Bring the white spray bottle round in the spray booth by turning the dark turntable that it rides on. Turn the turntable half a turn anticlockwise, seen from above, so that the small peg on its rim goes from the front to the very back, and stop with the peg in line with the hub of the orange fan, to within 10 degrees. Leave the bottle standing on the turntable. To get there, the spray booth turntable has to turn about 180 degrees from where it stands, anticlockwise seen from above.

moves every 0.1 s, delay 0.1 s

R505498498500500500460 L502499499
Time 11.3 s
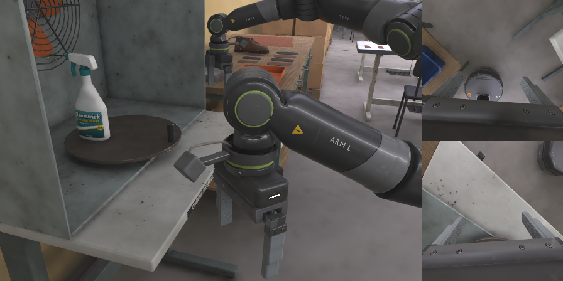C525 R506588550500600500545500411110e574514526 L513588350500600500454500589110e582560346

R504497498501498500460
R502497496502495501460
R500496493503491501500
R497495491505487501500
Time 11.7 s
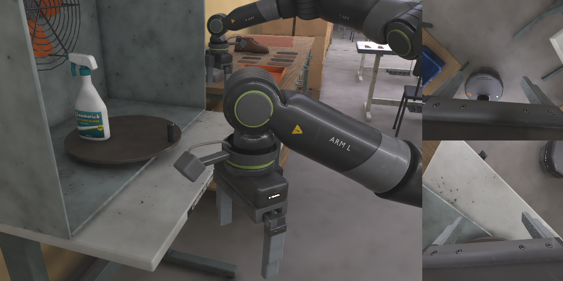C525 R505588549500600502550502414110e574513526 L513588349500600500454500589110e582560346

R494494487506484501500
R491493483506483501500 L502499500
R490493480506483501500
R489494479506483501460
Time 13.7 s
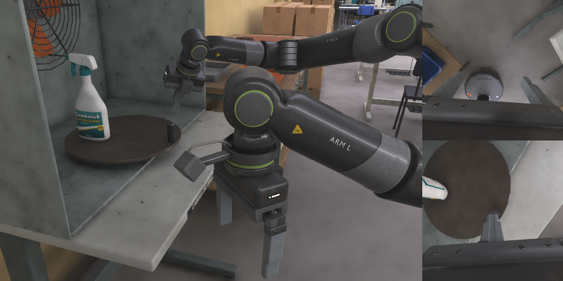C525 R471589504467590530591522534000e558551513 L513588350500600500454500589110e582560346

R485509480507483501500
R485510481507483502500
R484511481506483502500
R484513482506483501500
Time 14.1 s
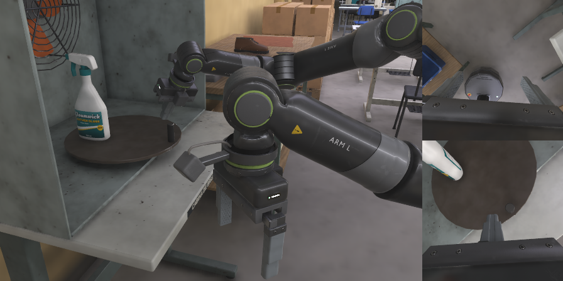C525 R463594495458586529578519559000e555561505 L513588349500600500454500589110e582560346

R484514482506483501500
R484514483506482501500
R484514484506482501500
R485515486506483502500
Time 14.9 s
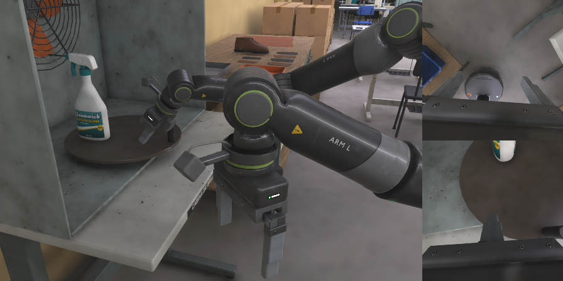C525 R449608482443580517536505593000e551572492 L513588350500600500454500589110e582560346

R496505496504489501500
R498503497503493501500
R500501498501496501500
hold
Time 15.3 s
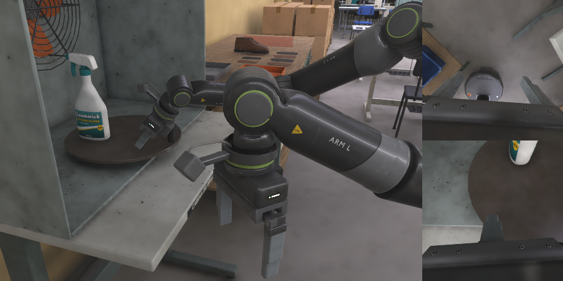C525 R447610481440579513521500598000e551573490 L513588350500600500454500589110e582560346

hold
hold
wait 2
R503497499
hold
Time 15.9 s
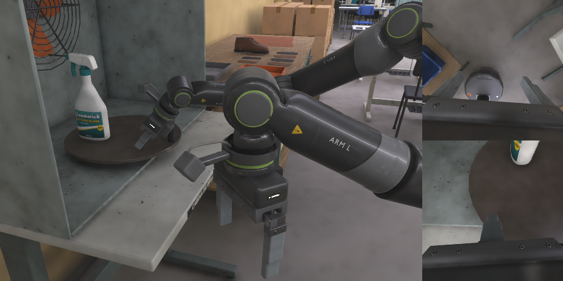C525 R447610480440579512521501598000e552574491 L513588350500600500454500589110e582560346

hold
R502498500
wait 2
R502501500
R501503500
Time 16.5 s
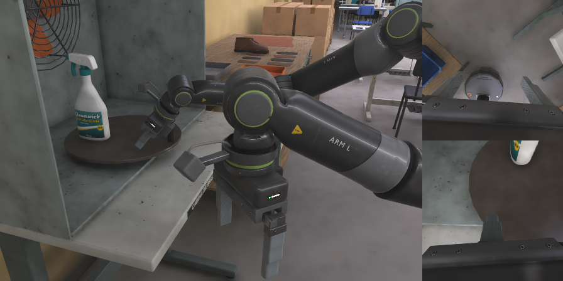C525 R447610480440579512521501598000e552573491 L513588349500600500454500589110e582560346

R501504500
R501504500
R502504501501500500500
R502503501
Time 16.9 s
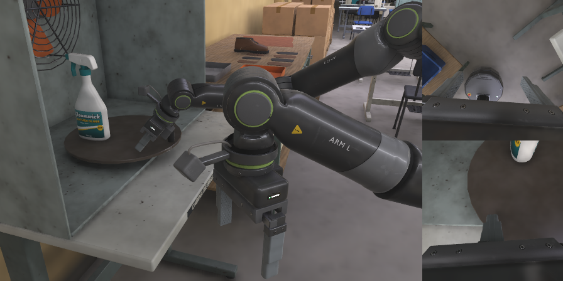C525 R447613481440579513521500598000e552574490 L513588349500600500454500589110e582560346

R501503501
R501504500
R501504500
R501504500
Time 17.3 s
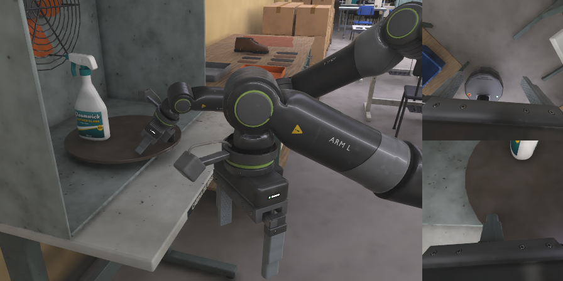C525 R447615481440579513521500598000e552575490 L513588349500600500454500589110e582560346

R501504500
R502504501
R501499500500500500500
R502499500
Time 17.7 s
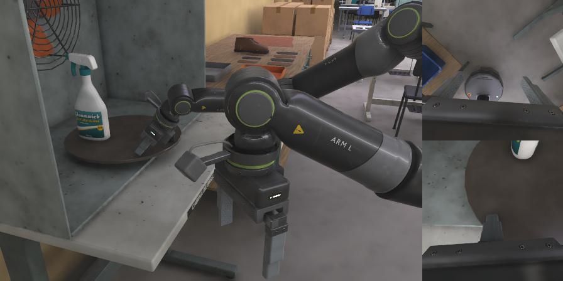C525 R446616481439578513521500598000e552576489 L513588349500600500454500589110e582560346

hold
hold
hold
hold
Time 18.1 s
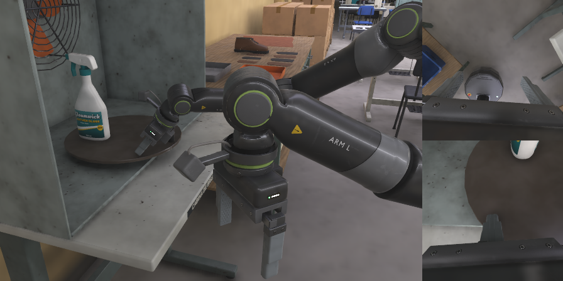C525 R446616481439578513521500598000e552575489 L513588350500600500454500589110e582560346

R502499500
R506501502
R512503506500499500500
R520504512500498499500
R527504520500498499500
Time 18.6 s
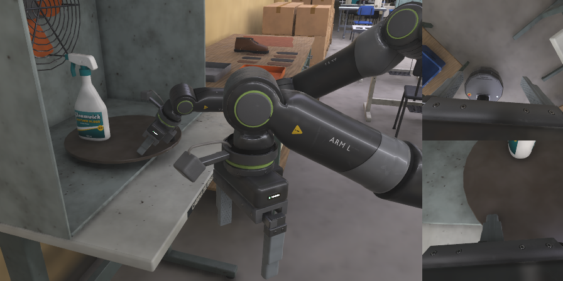C525 R448616482439578513520500598000e554576492 L513588349500600500454500589110e582560346

R532504530500497499500
R533504538500496499500
R529504544500496499500
R524504548500496499500
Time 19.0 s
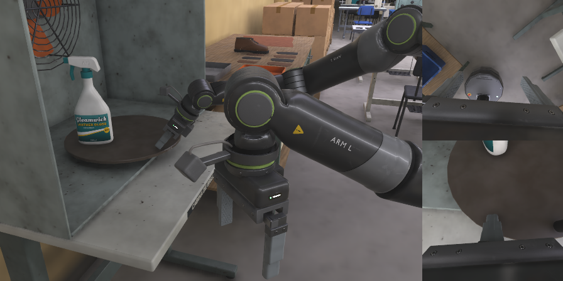C525 R461616494439578509515500599000e566570508 L513588349500600500454500589110e582559346

R517504551500497499500
R511504552500497499500
R504504553501496499500
R498504552501496500500
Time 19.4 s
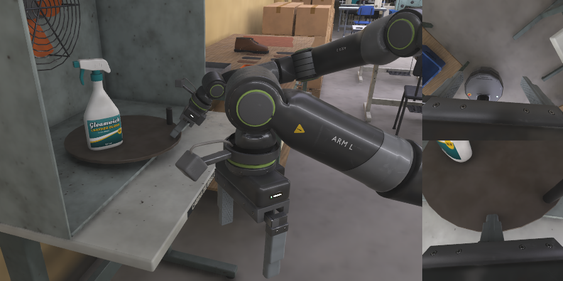C525 R468616516438579505508501600000e574558520 L514588349500600500454500589110e582559346

R492504547500497500500
R490504540500498499500
R491504527500498499500
R496504515
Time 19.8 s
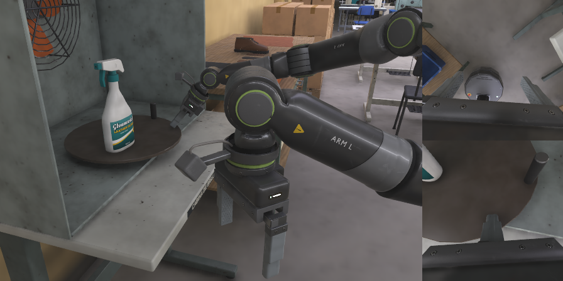C525 R465616536438578502503500600000e568556518 L513588350500600500454500589110e581559346

R500504506
hold
hold
hold
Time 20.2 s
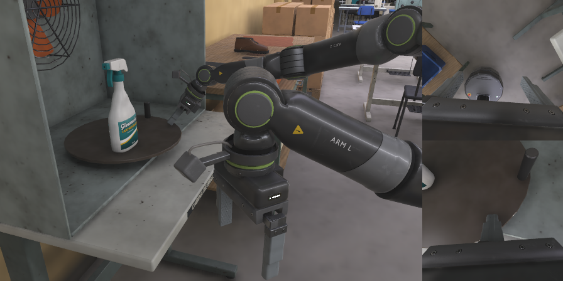C525 R463616540438578501502500600000e564556515 L513588349500600500454500589110e582559346

R503498500
R503493498
R499491488
R496491476500501500500
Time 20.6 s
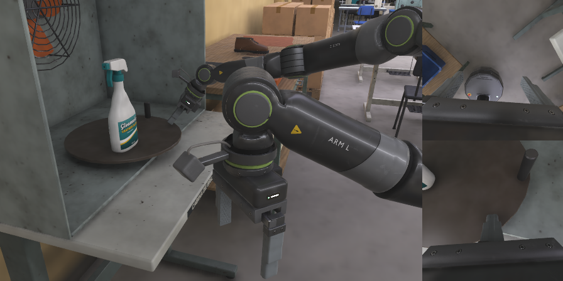C525 R463615540438579501502500600000e565556516 L513588350500600500454500589110e582560346

R493492463500503500500
R491492455501504500500
R490493455500504500500
R490495459500504500500
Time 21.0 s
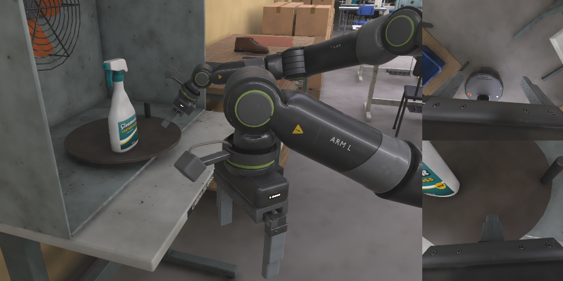C525 R459612526439579504506500600000e566557515 L513588349500600500454500589110e582560346

R491497463500504500500
R492498464500504500500
R492500463500504500500
R492502461500504500500
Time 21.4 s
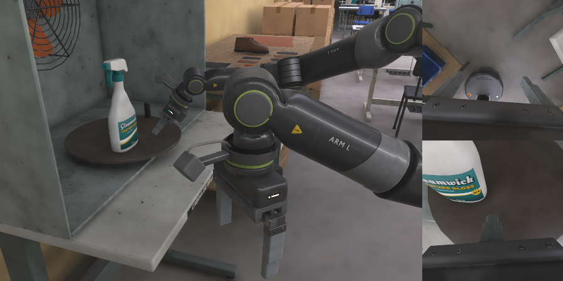C525 R454611506439579508513500599000e562563509 L513588350500600500454500589110e582560346

R491503457500504500500
R489504455500504501500
R491503461500503501500
R494503471500502500500
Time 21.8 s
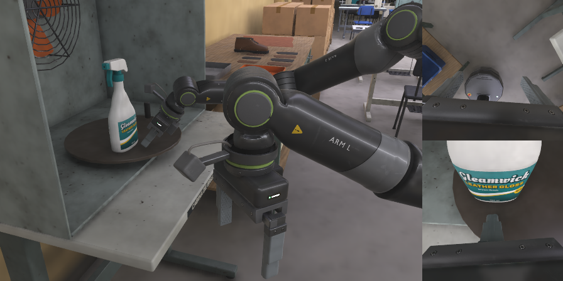C525 R449614488439579512519500598000e555572497 L513588349500600500454500589110e582560346

R498506485
R502509496
R507506503
R512504507500499500500
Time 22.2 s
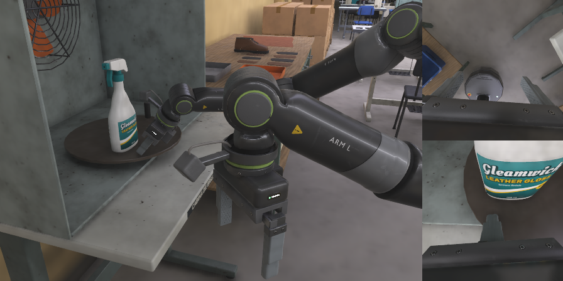C525 R448616482439578513520500598000e553575490 L513588349500600500454500589110e582560346

R519504514499498499500
R526504521499497499500
R531504531500497499500
R532504539500497499500
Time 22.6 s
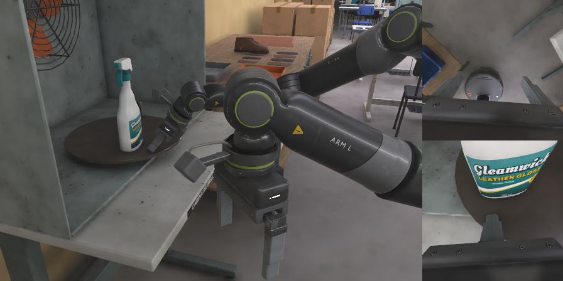C525 R456616489439578510516501599000e560574500 L513588349500600500454500589110e582560346

R529504546500496499500
R523504549500496499500
R516504551501496499500
R510504552501496499500
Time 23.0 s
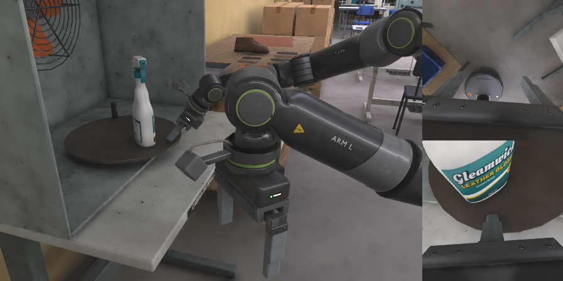C525 R467616508438578506510500599000e572563516 L514587350500600500454500589110e582559346

R502504553500497500500
R496504553500497500500
R491504547500497499500
R489504537500497499500
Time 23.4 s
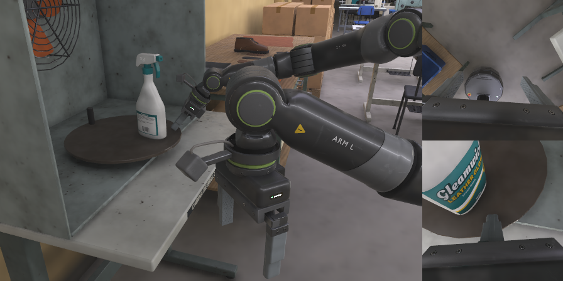C525 R467616531438578503504500600000e572556520 L514588349500600500454500589110e581559346

R492504524
R496504513500499500500
R500504506
R502504502500500499500
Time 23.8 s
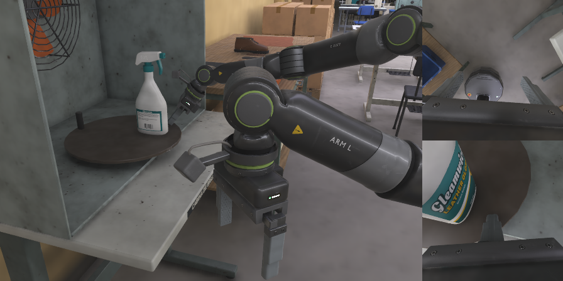C525 R462616540438578501501500600000e564556515 L513588349500600500454500589110e582559346

R503504500
hold
R503503499
R504498499
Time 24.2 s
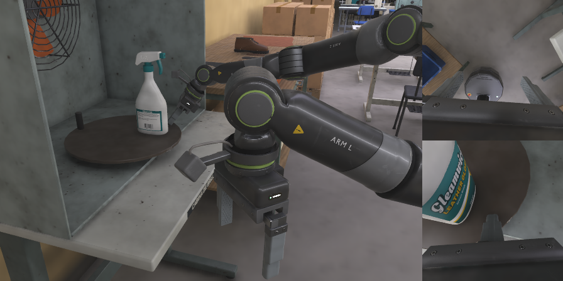C525 R462616541438578501501500600000e563557514 L513588349500600500454500589110e582559346

R507492498500501498500
R517482495500502496500
R528474488500502495540
R536478479500502495540
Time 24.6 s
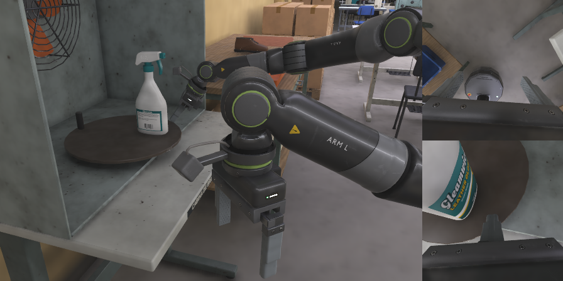C525 R467612539442581502504500600000e568553519 L513588350500600500454500589110e582560346

R539485471499503494540
R537491465499503493540
R534494462499503493540
R530496462499503494540
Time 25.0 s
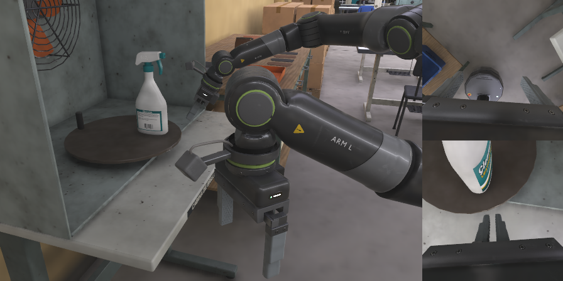C525 R482606526449586504508500600017e578534528 L513588349500600500454500589110e582560346

R525497465499502495540
R518497475499501496540
R512497485500501497540
R506497493500501499540
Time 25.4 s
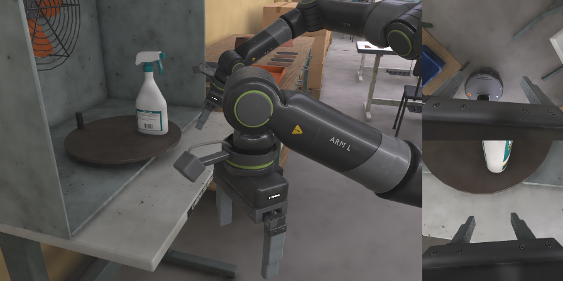C525 R491606513456590505511500599075e578522529 L513588349500600500454500589110e582559346

R503497497500500500528
hold
hold
hold
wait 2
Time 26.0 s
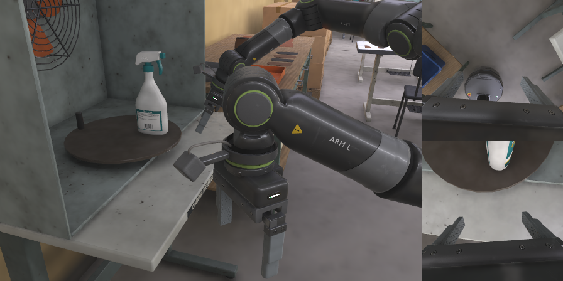C525 R492606512456590505511500599110e578521529 L513588350500600500454500589110e582560346

R503497500
hold
R503498500
hold
hold
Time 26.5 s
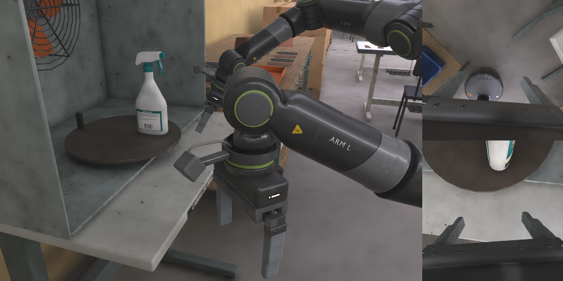C525 R492605512456590505511500599110e578520528 L513588349500600500454500589110e582560346

hold
hold
hold
hold
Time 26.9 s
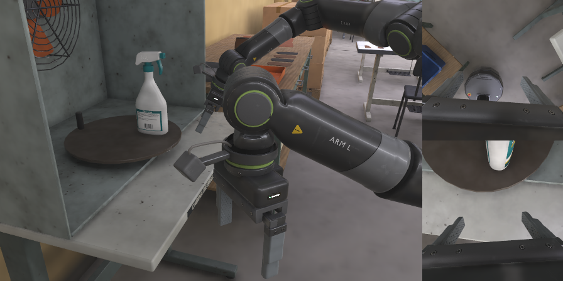C525 R492606512456590505511500599110e578521528 L513588350500600500454500589110e582560346

hold
hold
hold
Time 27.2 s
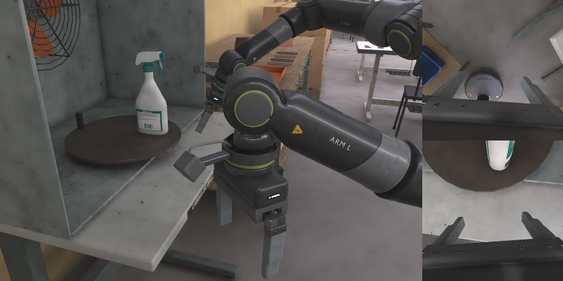C525 R492606512456590505511500599110e578521528 L513588349500600500454500589110e582560346

hold
hold
hold
hold
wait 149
done
